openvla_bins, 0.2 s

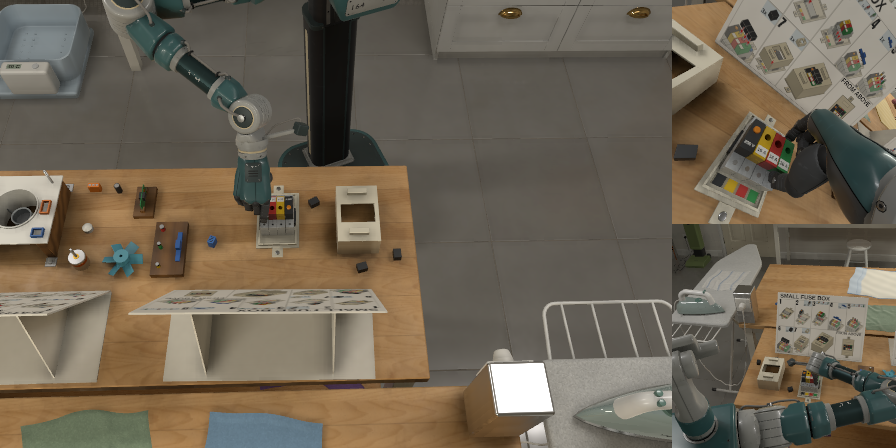R -157 -34 1295, -2 50 87, 3 87 -50, 26, tips 14 18 124, 14 72 125, 6 45 63, -10 42 56, -22 41 51. Base. Camera 1172, 2 -49 -87

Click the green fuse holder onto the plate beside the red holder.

128 125 122 128 128 128 28 128 128 128 128 128 128 128 128 128 128 128 128 128 128 128 128 128 128
